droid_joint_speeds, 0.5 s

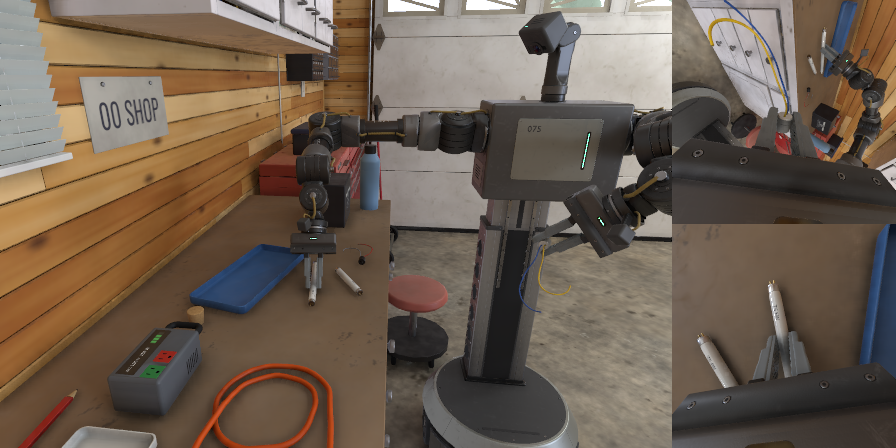R joints 68 93 -85 101 -43 -2 89, 447 -617 17, 49 6 -87, 13 -99 0, 15. L joints 100 -15 -107 31 -57 68 -52, 575 -155 197, -39 -66 -64, -33 -55 77, 18. Torso joints 750. Camera 1323 -445 492, -93 -12 -34, -13 99 0

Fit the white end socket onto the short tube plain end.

[0.00, 0.00, 0.00, -0.01, 0.00, 0.00, 0.00, 0.73, 0.00, 0.00, -0.01, 0.00, 0.00, 0.00, 0.00, 1.00, 0.000]
